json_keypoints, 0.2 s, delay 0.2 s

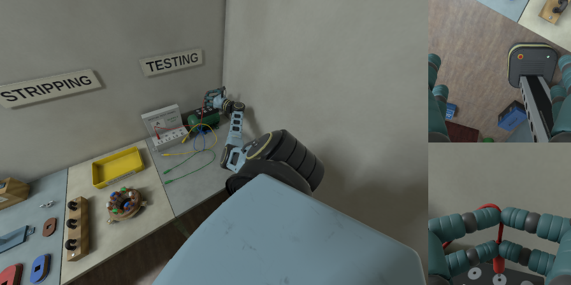R 536 -665 224, 99 -17 2, -17 -99 1, 0, tips 19 -6 109, 19 8 108, -19 6 108, -19 -8 108. L 474 308 291, 0 0 -100, 0 -100 0, 112, tips 19 66 131, 19 -66 131, -19 -66 131, -19 66 131. Base. Head -57 49. Camera 96 -65 663, 36 -55 -76, -84 -55 0
{"right": {"points": [417.9, -645.1, 222.3, 537.9, -655.2, 224.3, 534.6, -675.0, 224.4], "thumb": [18.6, -6.0, 108.6], "index": [18.6, 8.4, 108.0], "middle": [-18.6, 6.1, 107.9], "ring": [-18.6, -7.8, 107.8]}, "left": {"points": [474.2, 308.6, 411.2, 474.0, 242.6, 291.3, 473.9, 374.3, 291.2], "thumb": [18.6, 66.1, 131.0], "index": [18.6, -66.1, 131.0], "middle": [-18.6, -66.1, 131.0], "ring": [-18.6, 66.1, 131.0]}, "base": [0.0, 0.0, 0.000], "head": [-0.992, 0.858]}

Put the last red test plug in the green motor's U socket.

{"right": {"points": [421.8, -646.7, 206.8, 541.8, -657.0, 209.3, 538.4, -676.7, 209.5], "thumb": [18.6, 1.9, 102.4], "index": [18.6, -4.1, 98.3], "middle": [-18.6, -5.8, 98.4], "ring": [-18.6, 3.2, 98.2]}, "left": {"points": [474.3, 308.4, 411.2, 474.1, 242.4, 291.4, 474.0, 374.1, 291.1]}, "base": [-0.1, -0.1, 0.000]}
